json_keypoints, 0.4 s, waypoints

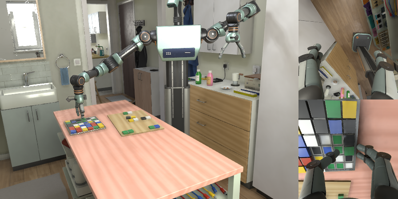R 393 -671 47, -5 -3 -100, -84 -53 6, 43, tips 0 -30 146, 12 29 146, -12 29 147. L 314 325 392, 0 0 -100, 0 -100 0, 126, tips 0 75 145, 12 -74 147, -12 -74 147. Base. Camera 1963 -128 564, -96 -5 -26, -4 100 -4
{"right": {"points": [399.5, -667.8, 166.9, 419.8, -654.5, 45.3, 367.0, -687.8, 48.9], "thumb": [0.0, -30.2, 145.6], "index": [11.5, 29.4, 146.5], "middle": [-11.5, 29.3, 146.7]}, "left": {"points": [314.3, 325.0, 512.2, 313.9, 252.1, 392.1, 314.1, 398.2, 392.3], "thumb": [0.0, 75.1, 145.4], "index": [11.5, -74.1, 146.5], "middle": [-11.5, -74.1, 146.5]}, "base": [0.0, 0.0, 0.000]}

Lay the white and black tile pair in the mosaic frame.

{"right": {"points": [398.5, -589.8, 176.2, 408.9, -563.5, 55.0, 378.3, -622.3, 57.7], "thumb": [0.0, -32.5, 145.5], "index": [11.5, 31.3, 146.4], "middle": [-11.5, 30.9, 146.6]}, "left": {"points": [314.3, 325.2, 512.2, 313.9, 252.2, 392.1, 314.0, 398.3, 392.2]}, "base": [0.1, 0.0, 0.000]}
